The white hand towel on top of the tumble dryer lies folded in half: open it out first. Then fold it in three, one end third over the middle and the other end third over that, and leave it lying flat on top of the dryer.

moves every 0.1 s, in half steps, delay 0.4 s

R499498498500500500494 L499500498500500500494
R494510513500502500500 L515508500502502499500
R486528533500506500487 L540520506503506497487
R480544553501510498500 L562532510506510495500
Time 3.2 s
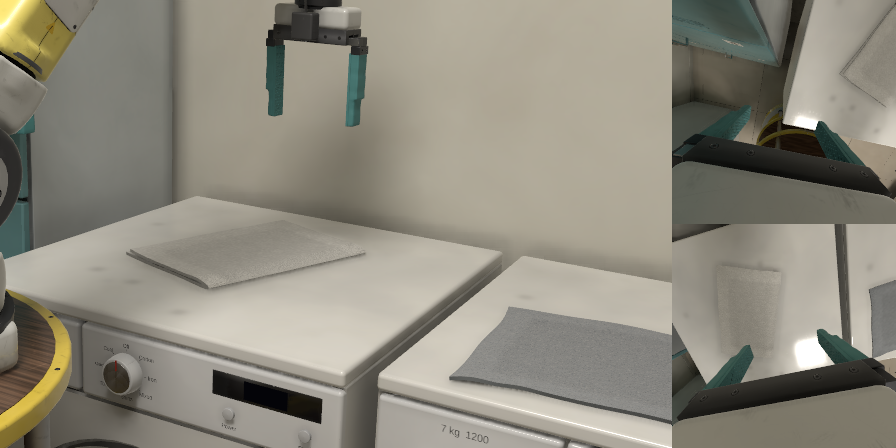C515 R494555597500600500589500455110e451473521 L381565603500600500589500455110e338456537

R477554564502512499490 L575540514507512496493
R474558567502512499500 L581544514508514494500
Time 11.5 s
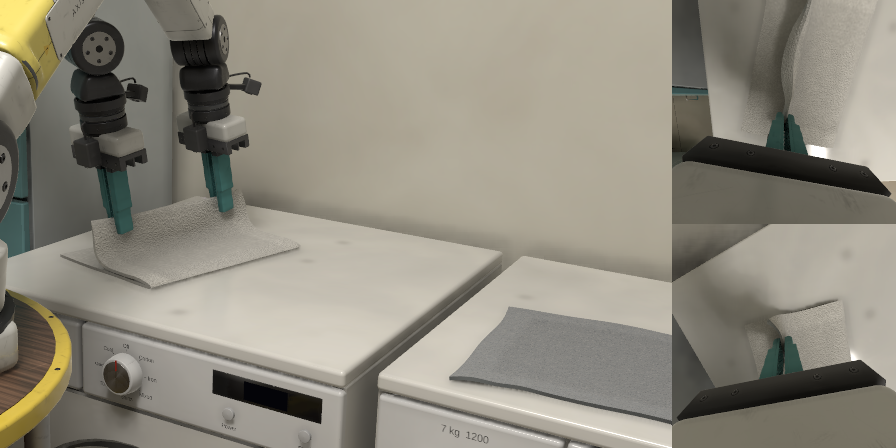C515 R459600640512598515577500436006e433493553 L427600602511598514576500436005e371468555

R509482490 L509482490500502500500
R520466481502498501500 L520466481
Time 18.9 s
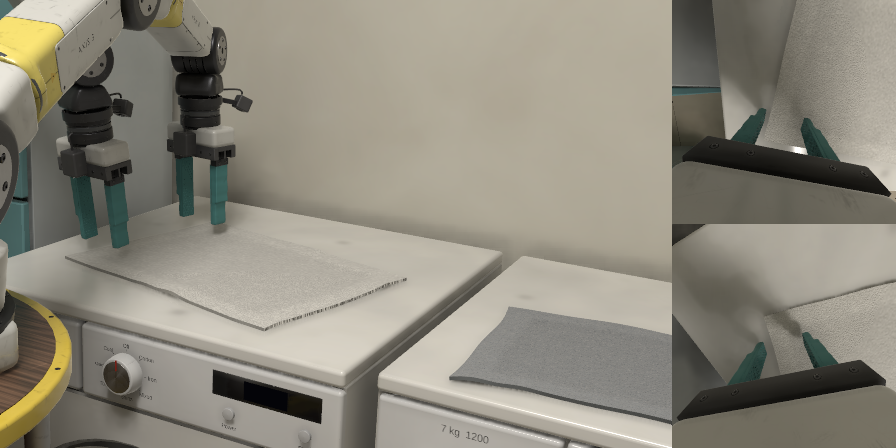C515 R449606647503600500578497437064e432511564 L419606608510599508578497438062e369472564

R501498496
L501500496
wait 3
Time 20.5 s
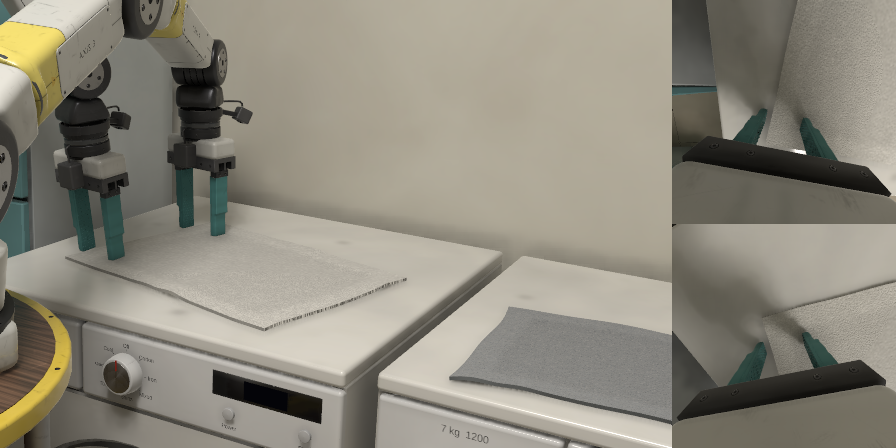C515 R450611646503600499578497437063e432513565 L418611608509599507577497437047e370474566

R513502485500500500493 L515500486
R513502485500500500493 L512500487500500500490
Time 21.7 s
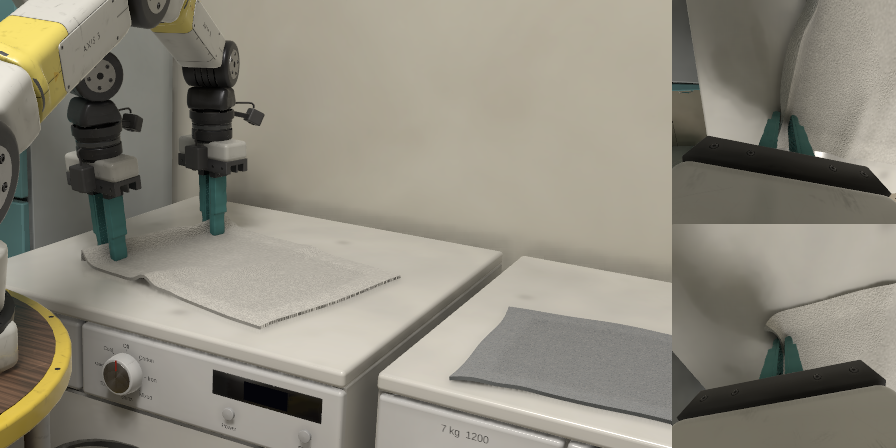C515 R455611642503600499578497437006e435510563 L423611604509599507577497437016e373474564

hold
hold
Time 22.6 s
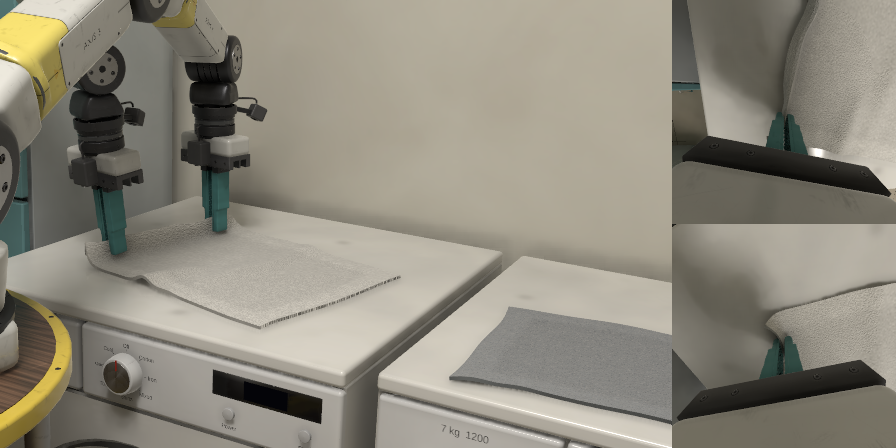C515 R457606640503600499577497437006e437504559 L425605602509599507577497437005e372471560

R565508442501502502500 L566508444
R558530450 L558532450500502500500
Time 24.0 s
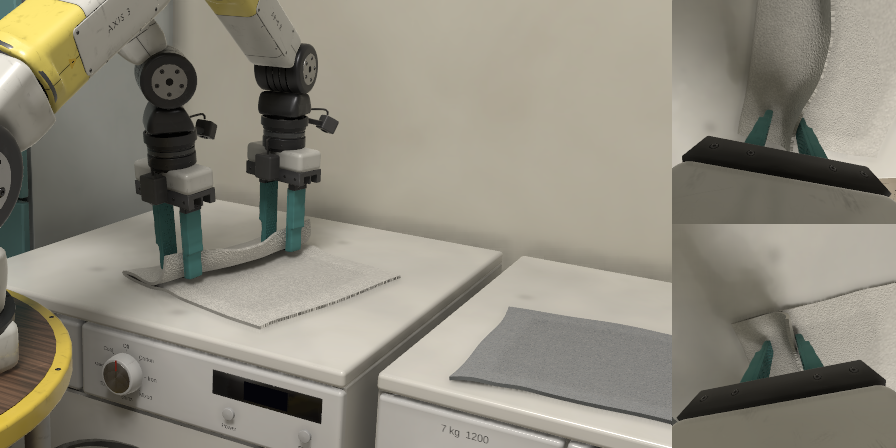C515 R483608620500600501577500436040e452497548 L451608582507599509576500434040e391476550

hold
hold
hold
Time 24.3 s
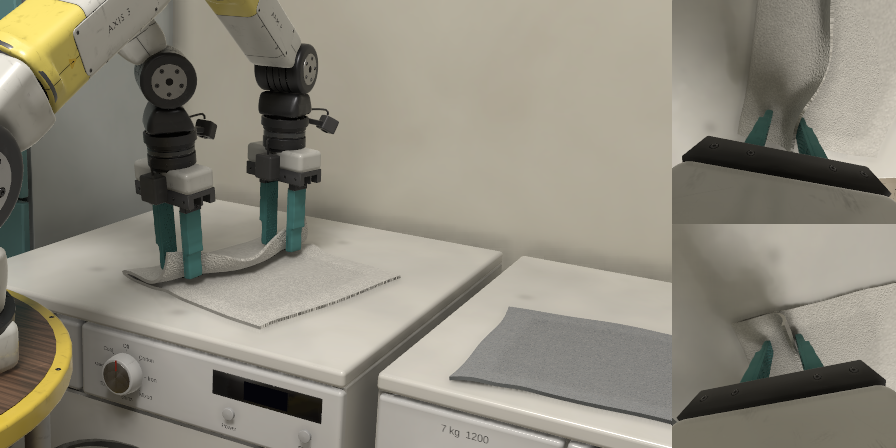C515 R483608620500600501577500436040e452497548 L451608582507599509576500434040e391476550

R496498499 L496498499
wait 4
R511498491500500500526 L510500488500500500526
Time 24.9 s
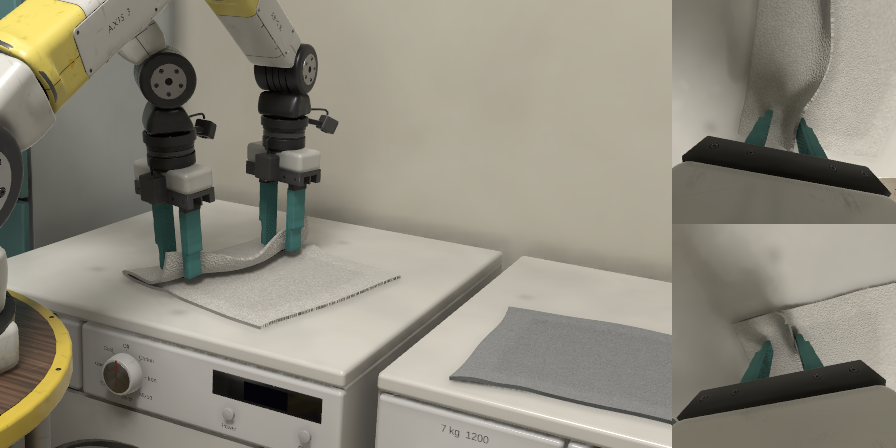C515 R483608620500600501577500436040e452497548 L451608582507599509576500434040e391476550

R526498483500500500540 L520500475500500500540
R536496475 L529498467e516508494
R537494473 L531494465
R532488476 L526488470
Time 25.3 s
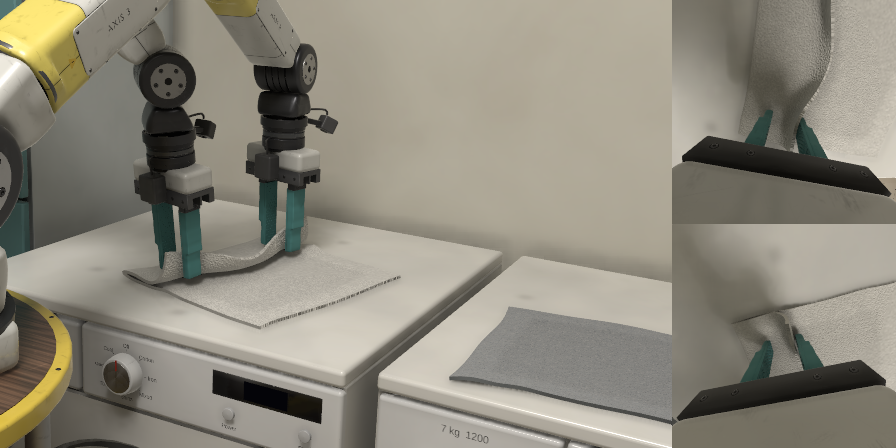C515 R483608620500600501577500436040e452497548 L451608582507599509576500434040e391476550

R525480480501500498506 L520480475500500500507
R520466483502500499500 L518468480501500498500
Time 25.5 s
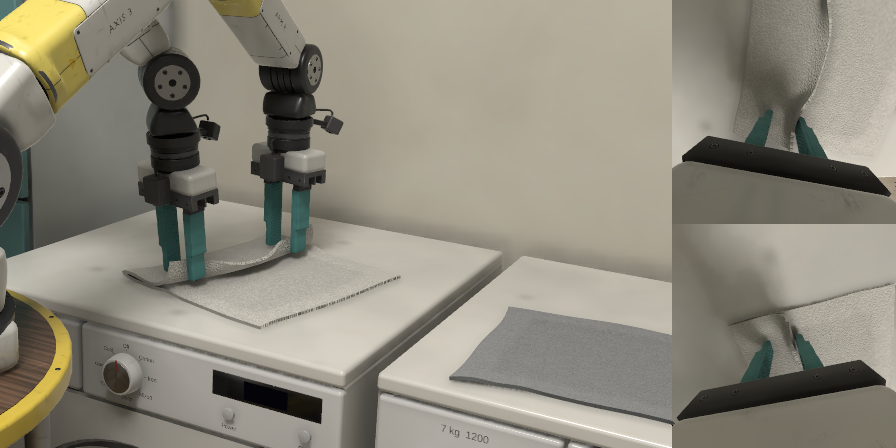C515 R486608618500600500577500436040e454497547 L454608579507599509576500434040e393476549

R521460479505500497493 L522460481501502498494
R533466466507500496500 L538468470502504499500
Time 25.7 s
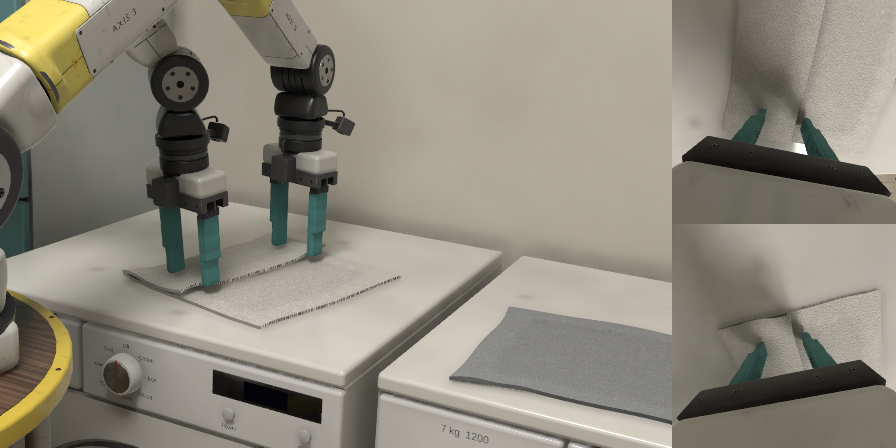C515 R491608615500600501577500436080e457497544 L458607575507599509576501435080e395476547

R550480450508498494495 L556482458504504499488
R561490443510498495500 L567490451505504497500
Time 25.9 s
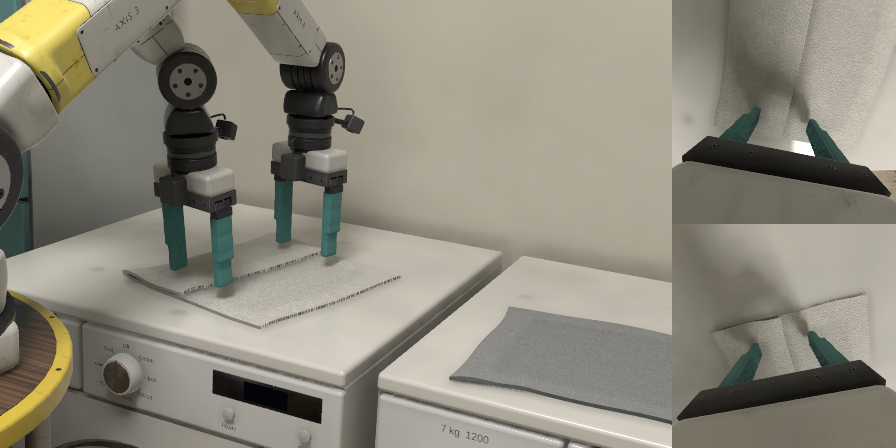C515 R494606613501600501577500436080e457496543 L460605573507599509576501435080e395476546

R561496443510498493496 L567496451505504497497
R553508449510498495500 L559510457505504497500
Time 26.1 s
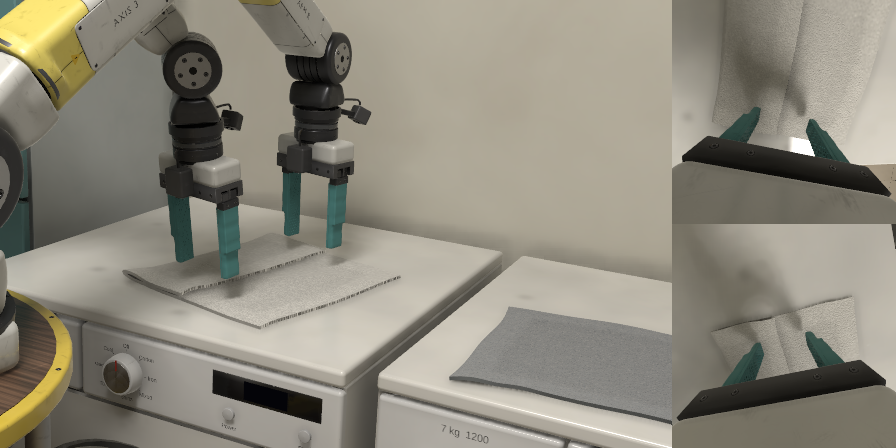C515 R497601611502600503577501436073e458491538 L463600571508599509575500434074e395475543

R542522458507498496500 L548526464505504497500
R530530467506498495500 L535532473
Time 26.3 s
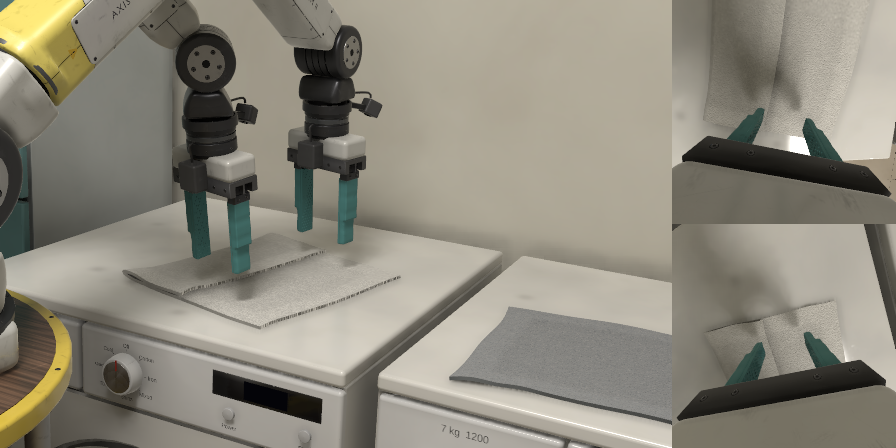C515 R502600606503600506577501436068e459489536 L469599567508599510574501433068e397476541

R521530477506500495500 L525530480502502499500
R510518486 L512516489
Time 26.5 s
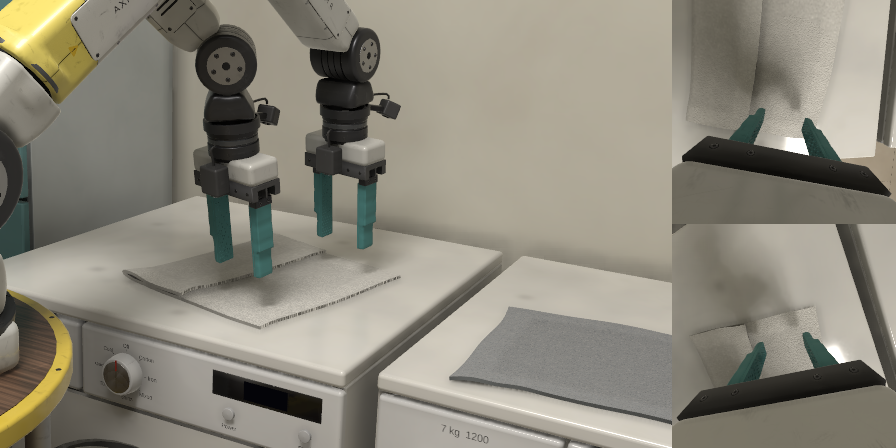C515 R509599600506599510578502437064e462487530 L476599562509599512573502432065e402478537

R502504494500500500497 L501504496501502498497
R496496499500500500497
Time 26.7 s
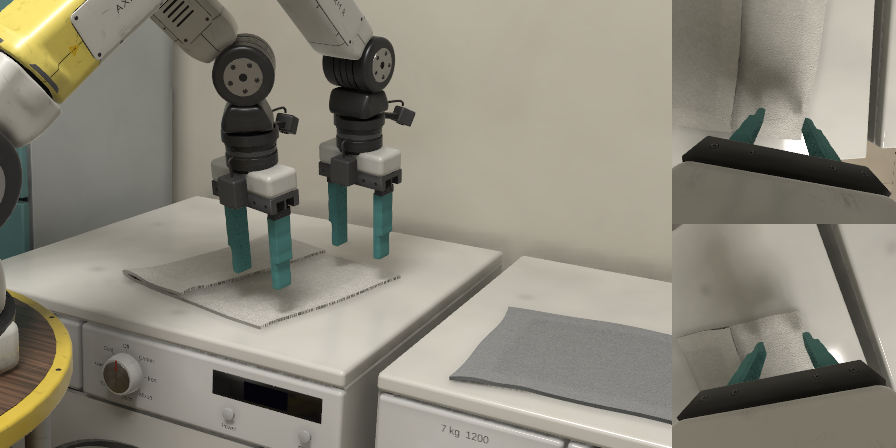C515 R515603595507599514578503438064e466487526 L483603557509599514572503431065e408483534

L498498501500500500500
L498498499
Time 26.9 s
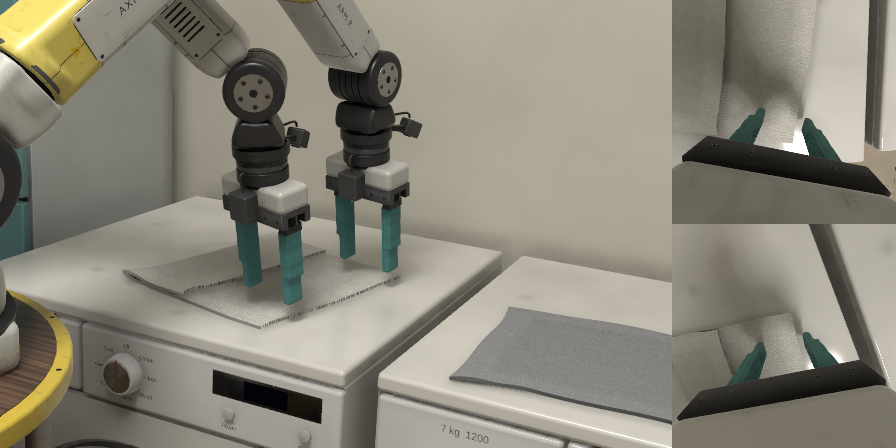C515 R517605593508598515578503438064e467487526 L485605556510598515572503430065e410484533

hold
hold
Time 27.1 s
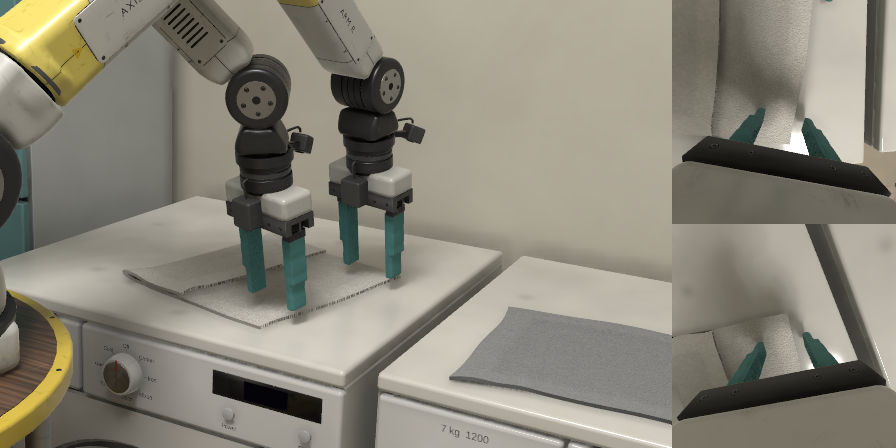C515 R517606593508598515578503438064e467487525 L486606555510598515571503430065e410484533

hold
hold
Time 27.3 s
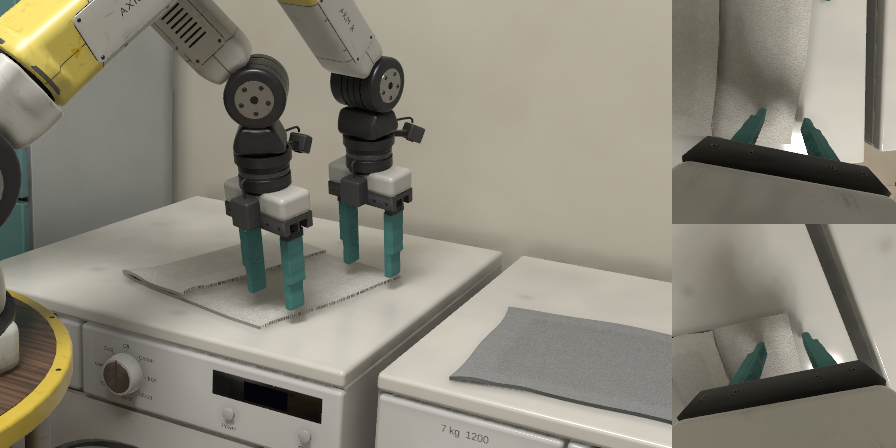C515 R517606593508598516578503438061e467487525 L486606555510598515571503430062e410484533

R495510503501498498500 L495510496498498499500
R493522504 L491522495498496501500
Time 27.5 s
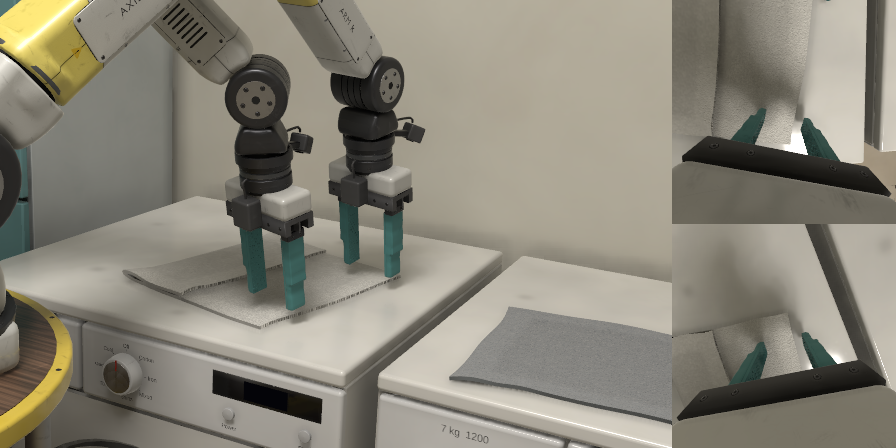C515 R517606593508598516578503438061e467487525 L486606555510598515571503430062e410484533

R495522503501498498500 L493524496
R498516501501500498488 L496518499498500499488
R496508501 L496510501
R493502504500500500476 L493502504500500500475
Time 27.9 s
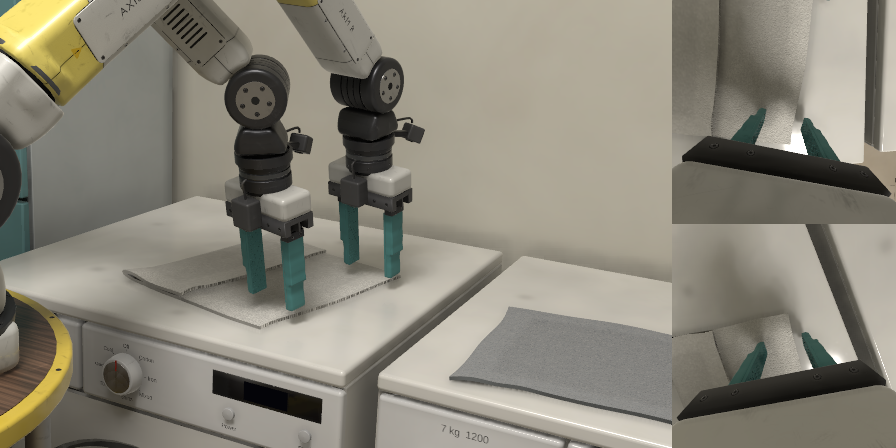C515 R517607593509598516579503438061e467487526 L486607555510598514572503430062e411485533

R490502505 L490500505
R488500507500500500463 L489500509500500500462
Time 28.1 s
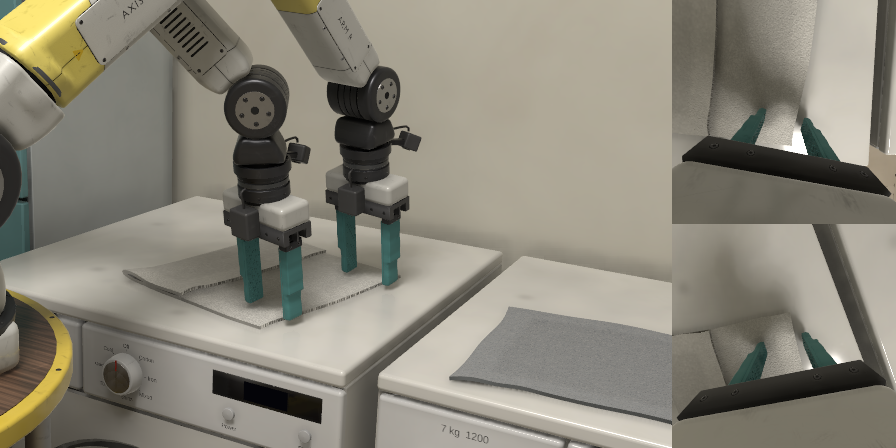C515 R517610593509598516579503439061e468489527 L485610555509599514573503431062e412486533

R488500507 L489500509
R488502507501500498490 L487500509500500500490
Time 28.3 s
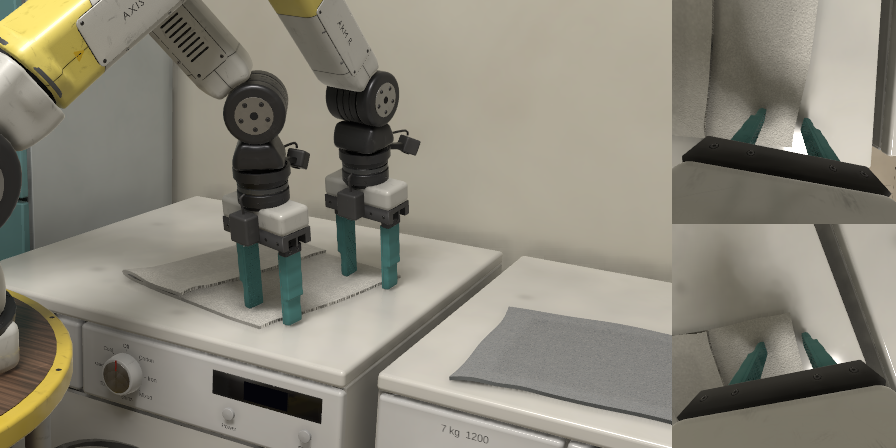C515 R517611593509598516579503439061e468489527 L485611555509599513572502431061e412487534

R483500509501500498490 L485500510500500500490
R483500509500500500493 L484500512500500500493
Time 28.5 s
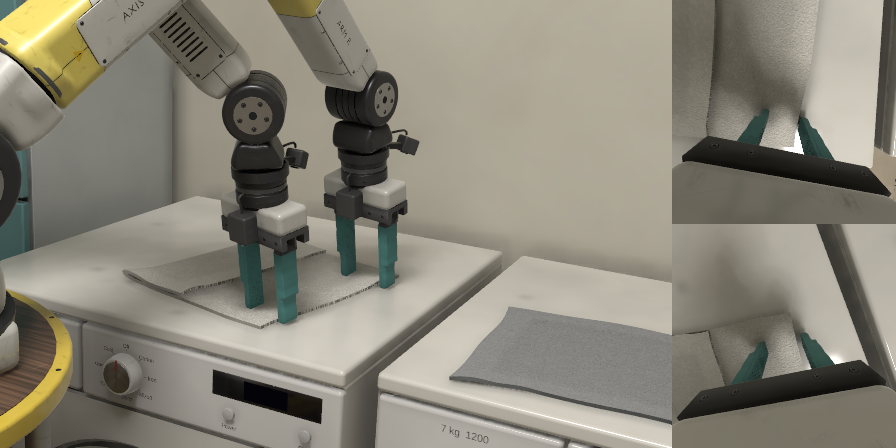C515 R516611594509598516579503439047e468489528 L484611555509599513572503431041e412486534

R483502509500500500493 L485500510500500500493
R488502507 L487500509500500500493
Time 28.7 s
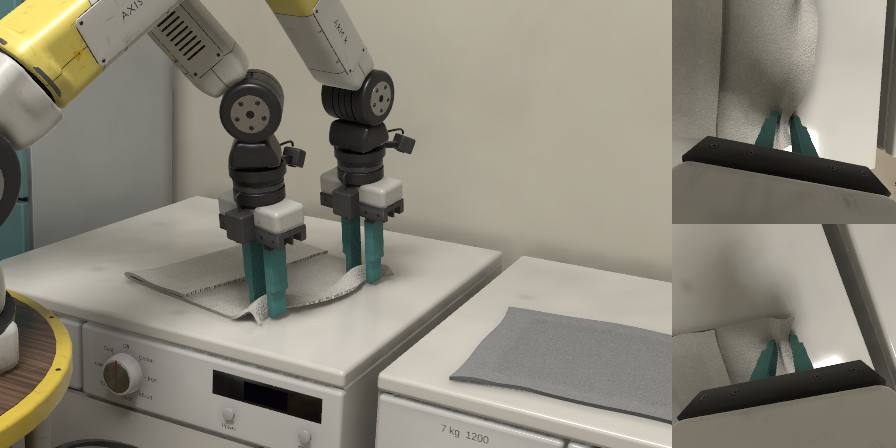C515 R514611595509598516579503439016e467489528 L483611557509599513572503431014e411486535

R491500503
hold
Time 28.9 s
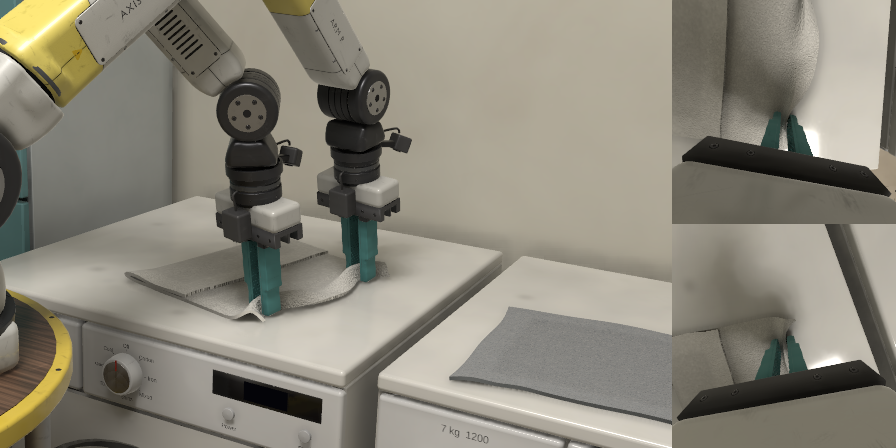C515 R513610596509598517579503439007e466489529 L482611558509599513572503431013e410485536

R496502499500500500490
hold
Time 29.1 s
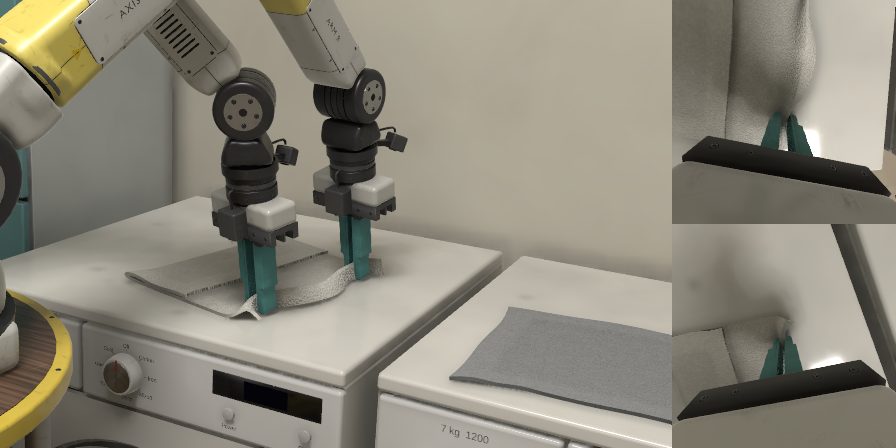C515 R512611597509598517579503439006e465489529 L481611559509599513572503431013e410485536

L498500499501500498490
hold
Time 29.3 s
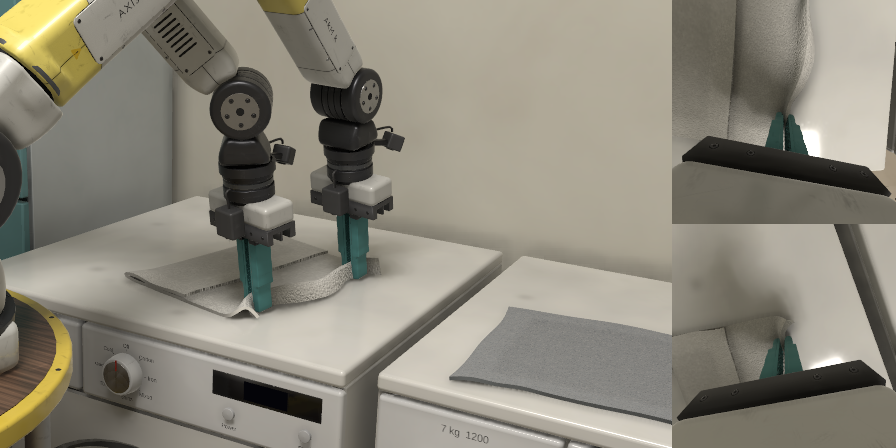C515 R511610598509598517579503439006e465489530 L480611559509599513572503431006e409485536

R496502499
hold
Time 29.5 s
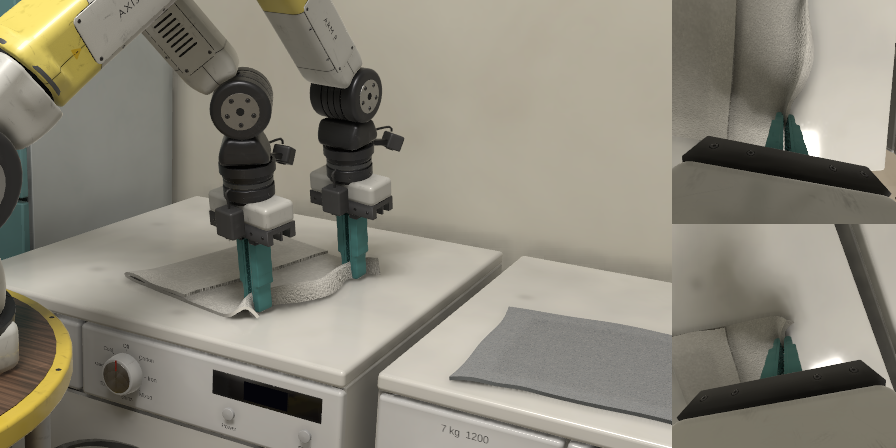C515 R511611598509598517579503439005e465489530 L480611559509599513572503431006e409485536

hold
R488482505 L490482505500498500500
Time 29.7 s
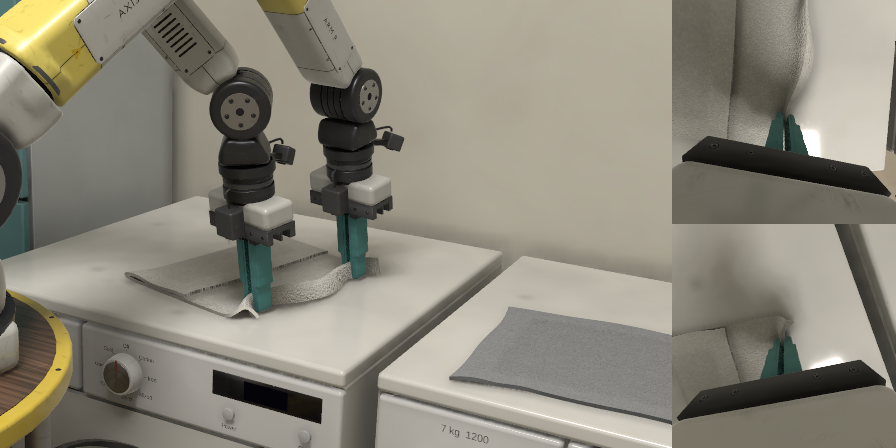C515 R511610598509598517579503439005e465489530 L480611559509599513572503431006e409485536

R480462511 L482460511
R471444521498500499500 L471444521501496498500
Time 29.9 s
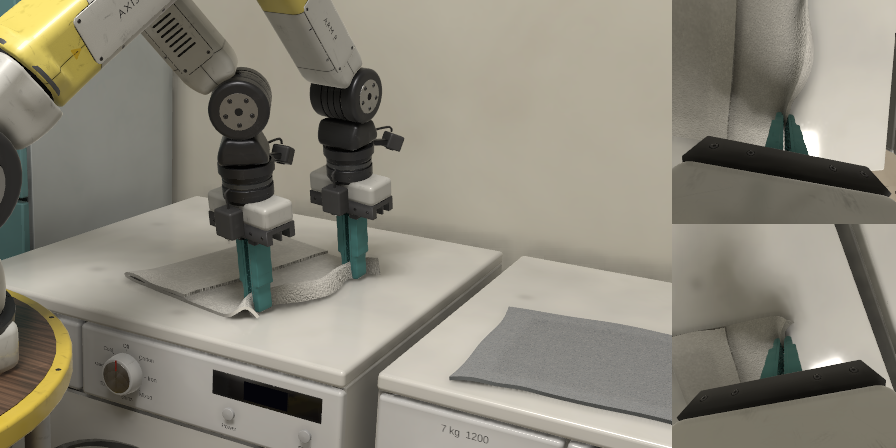C515 R511610598509598517579503439005e465489530 L480611559509599513572502431005e409484536

R462440529496500499500 L462440529501494496500
R449446539496500499500 L451446538502494494500
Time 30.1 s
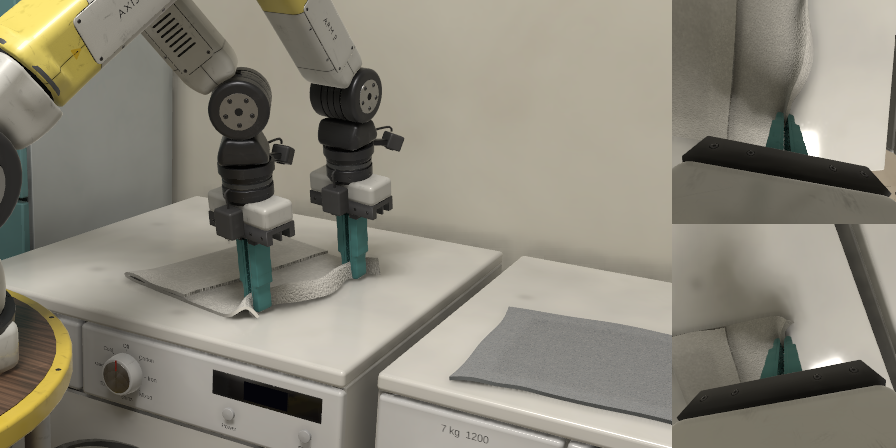C515 R511610598509598517579503439005e465489530 L480611559509599513572502431005e409484536

R440458547496498499500 L442458548502494492500
R434480554496500499500 L435480552501490496500
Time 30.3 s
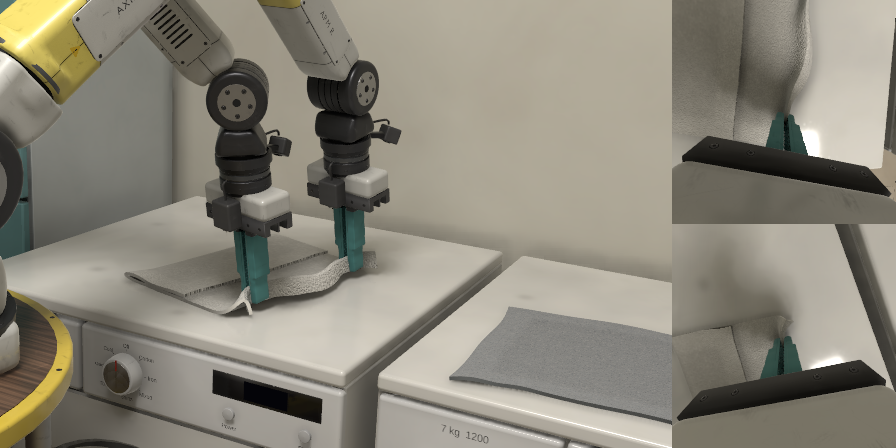C515 R509607599509598517579503439005e463487529 L478607561509599513573502432005e406482537

R432504555 L434504554498488501500
R440528547501504498500 L442528548494486505500
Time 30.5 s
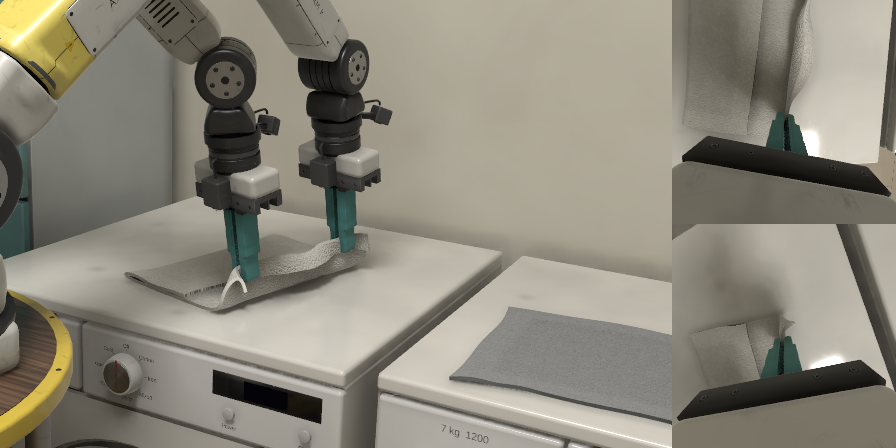C515 R504599603510598515579501439005e457483531 L473599565511598514575501434005e398475538

R453542538502504499500 L451544538494486505500
R465544525 L466546523497490503500
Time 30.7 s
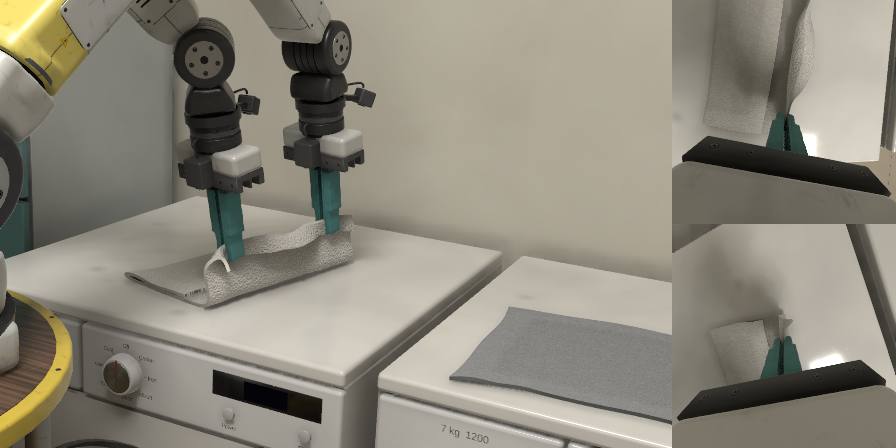C515 R499596607510599514579501439005e455483532 L468596569513598515576500435005e394473538

R479536515502500501536 L480538513499494502535
R488520505 L490520507
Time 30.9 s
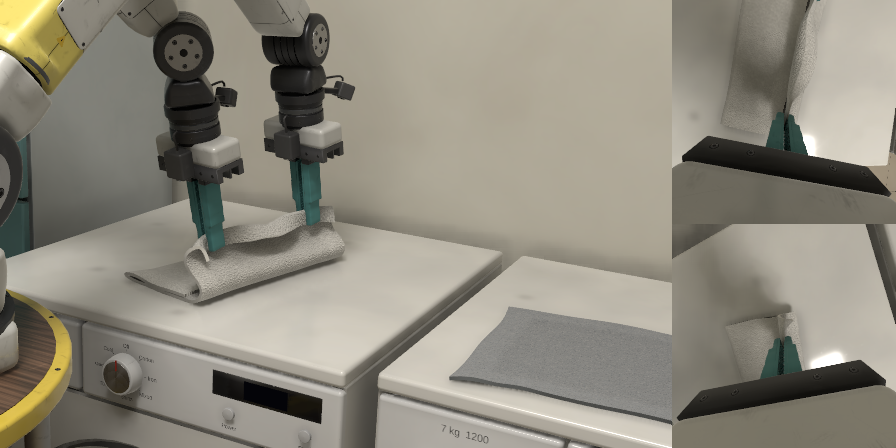C515 R490597614510599513579500438005e449485538 L460597576512598514579499439005e390472543

R493504502
L496500501
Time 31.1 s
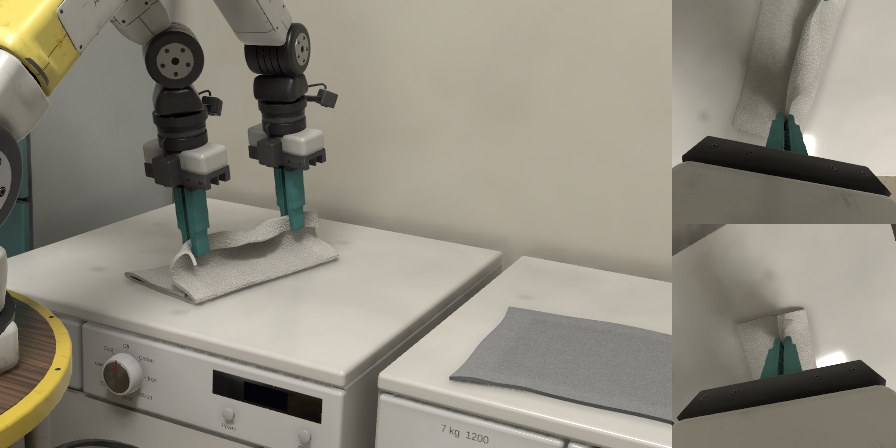C515 R487601617511599513578500437005e448486540 L456601579510599513582499442005e391473544

hold
hold
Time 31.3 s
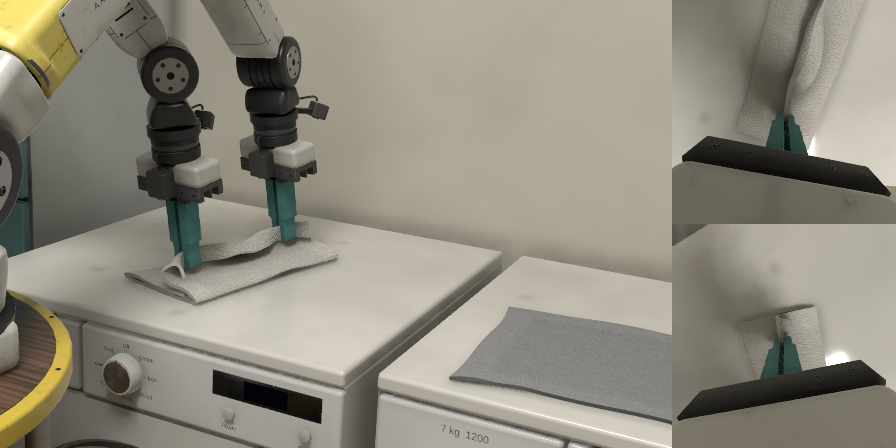C515 R484605619511599513578500437005e448488543 L454605581509599512583500444005e392474546

R498498499
hold
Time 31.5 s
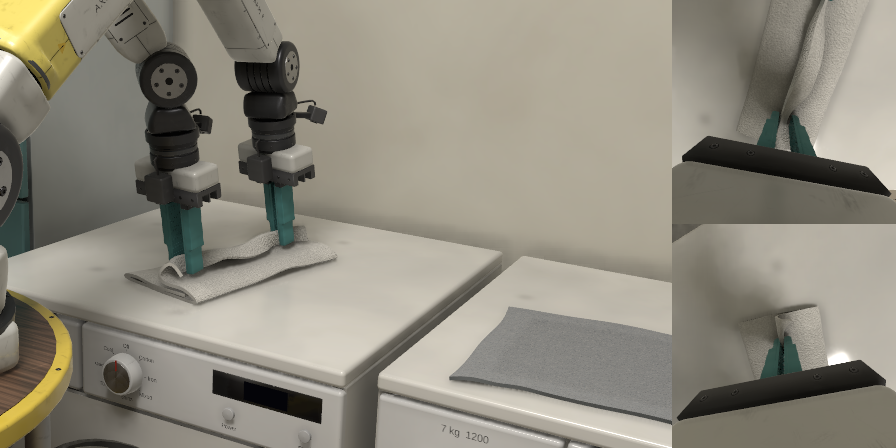C515 R484606620511598514578500437005e448489543 L453606581509599513583500444030e392475546

hold
hold
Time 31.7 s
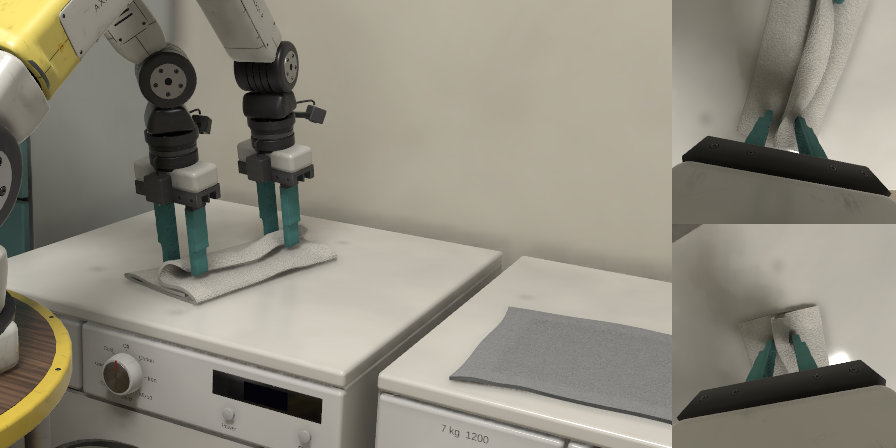C515 R484606620511598514578500437041e448489543 L453606581509599513583500444040e392475546

R487498509501500498525 L485498508500500500526
R477498522501500498539 L470498516500500500540
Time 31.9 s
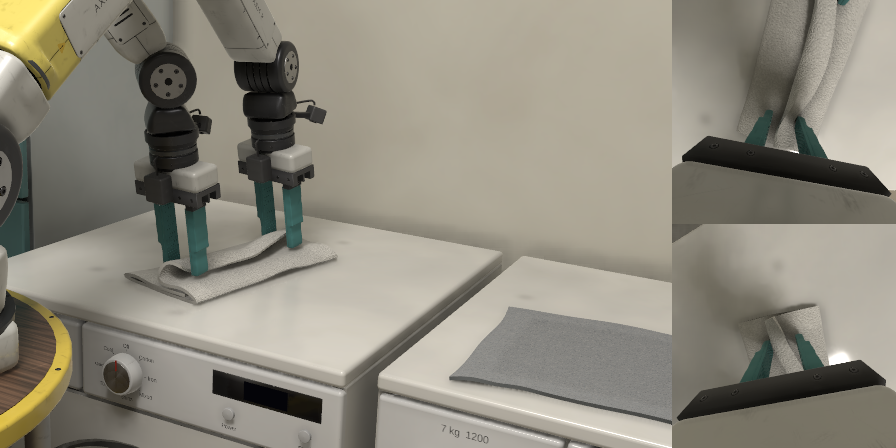C515 R484606620511598514578500437041e448489543 L453606581509599513583500444040e392475546

R468498532 L460496524
R466496532 L460494524
R471488529500500500500 L465488521
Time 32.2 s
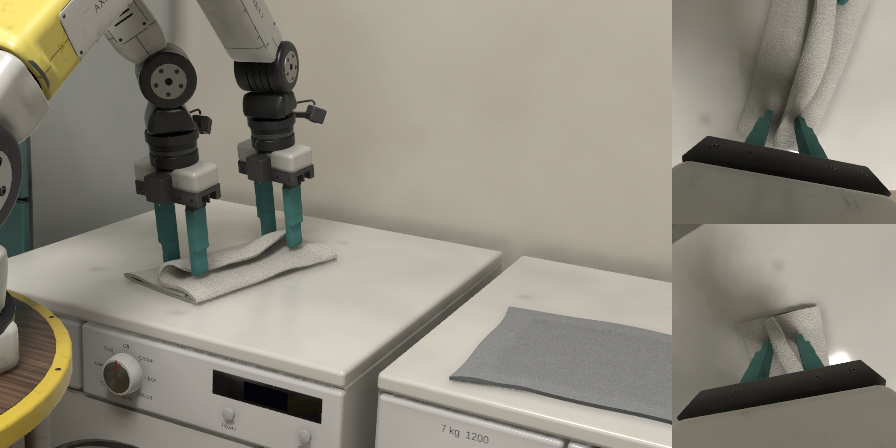C515 R484606620511598514578500437041e447489544 L453606581508599513583500444040e392474547

R478478519500500500526 L473480515500500500505
R486458504500500500500 L483460508
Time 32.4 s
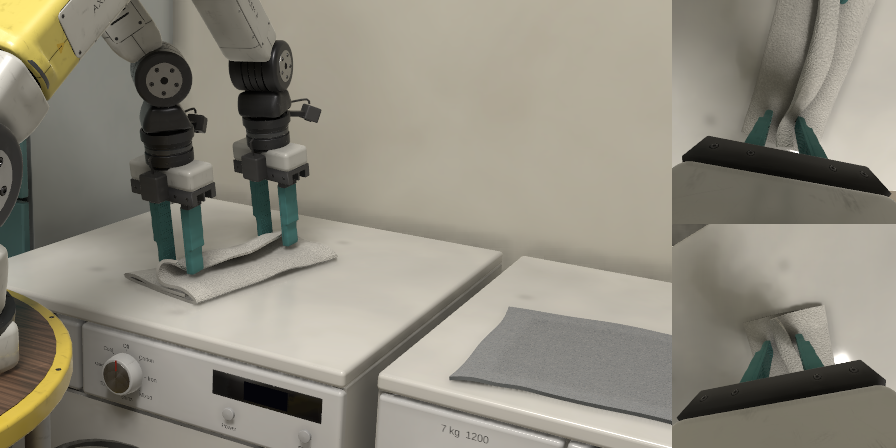C515 R481606623511598514578500437041e445490546 L449606584508599513583500444050e389473548

R493440490498500501500 L490442499
R494430471497500503500 L491430495498500501500
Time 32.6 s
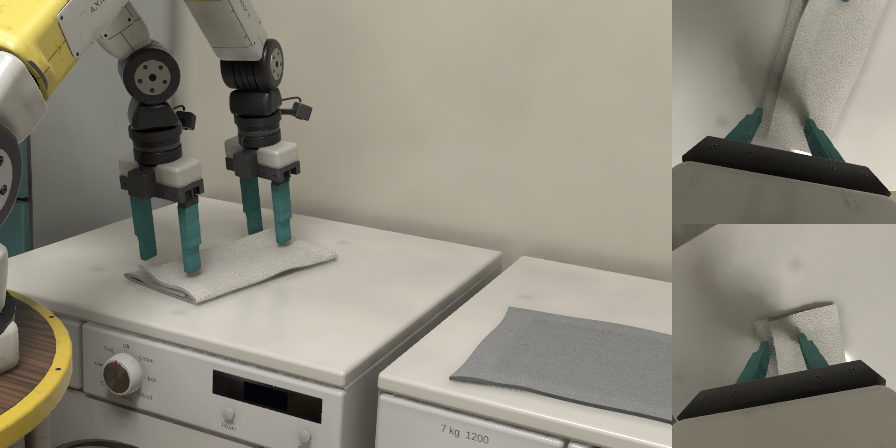C515 R477606627511598514578500437070e443491547 L445606586508599513583500444080e386472549

R490428455497500503500 L489428495495500503500
R486432442494500505500 L486432492494500505500
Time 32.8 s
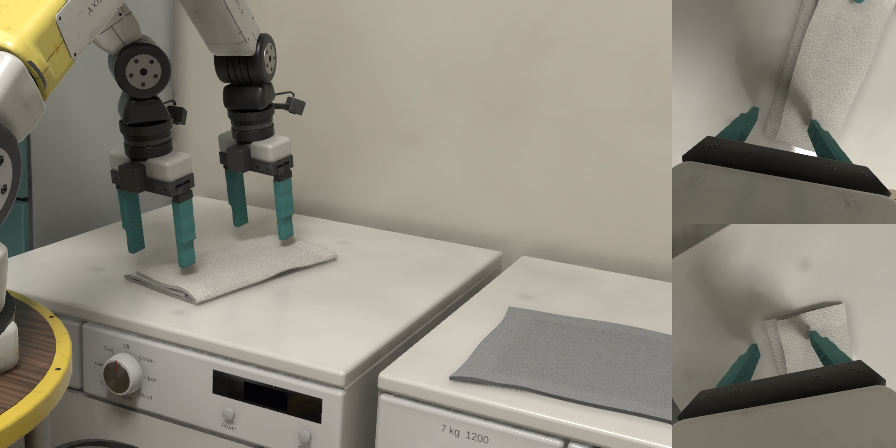C515 R475604628511598514578500437085e442491548 L443604588509599513583500444085e385471549

R483438430492500506500 L482438491494500505500
R483444424492500506500 L480444490494500505500
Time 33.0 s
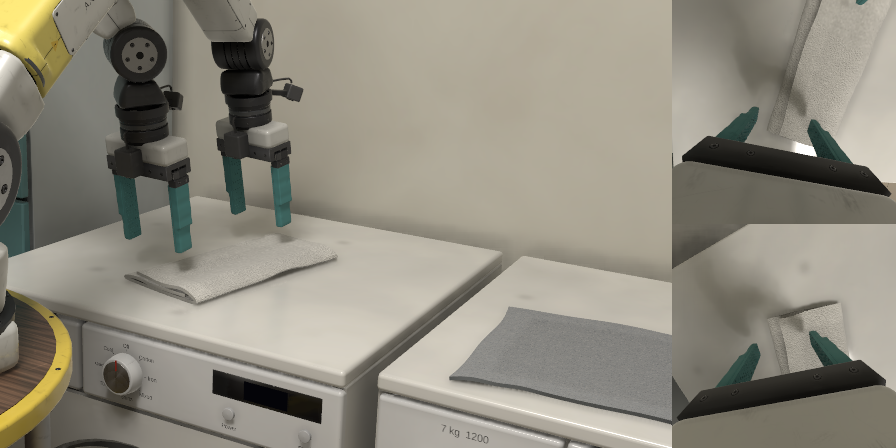C515 R475598627511599513578500437085e441488545 L442598588509599513583500444085e381469548

R482450420491500508500 L478450491494502505500
R481458422489498509500 L479458492495502503500
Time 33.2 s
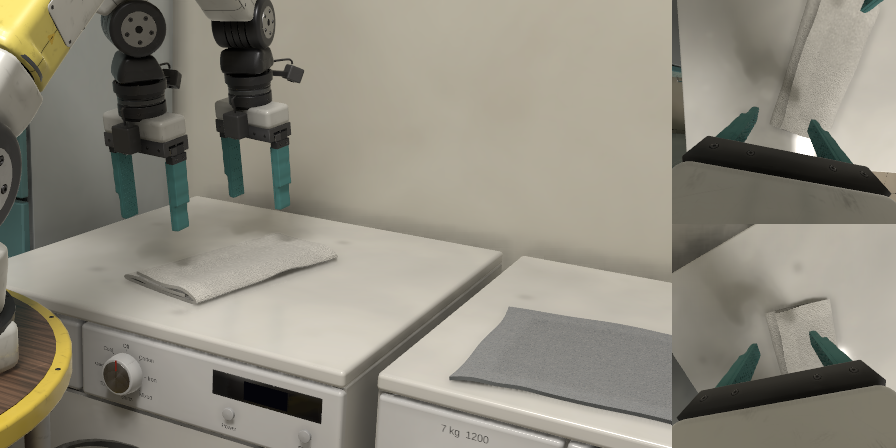C515 R474590623510599512578500437085e441482540 L441590587508599511583500444085e376466546

R484466428487498509500 L481468492495502503500
R486474435489498509500 L483476493495502503500
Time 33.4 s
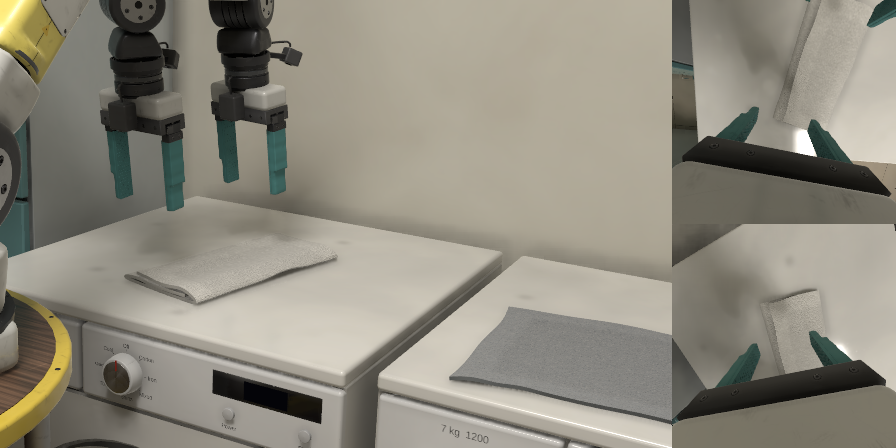C515 R472583616508599509578500437085e440477534 L439583586506599509583500444085e372464545

R489482447491498508500 L485482494
R493490469 L492488493498502501500
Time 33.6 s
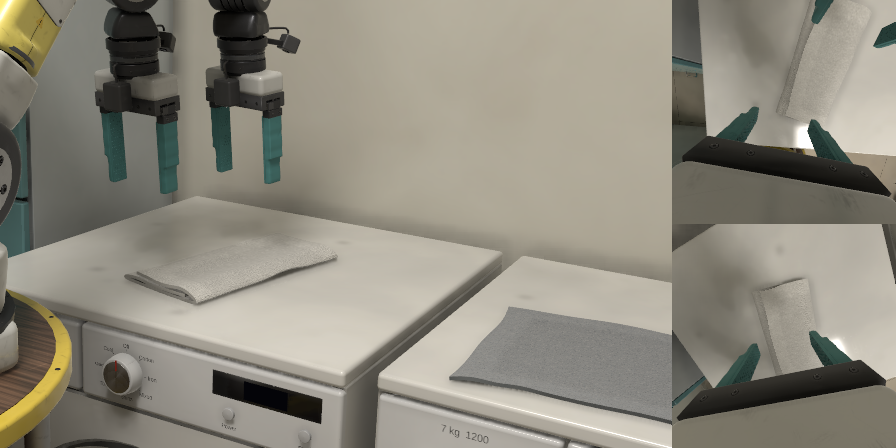C515 R470576605504600506578500437085e440470525 L436576585504600506583500444085e367461543

hold
L498500499
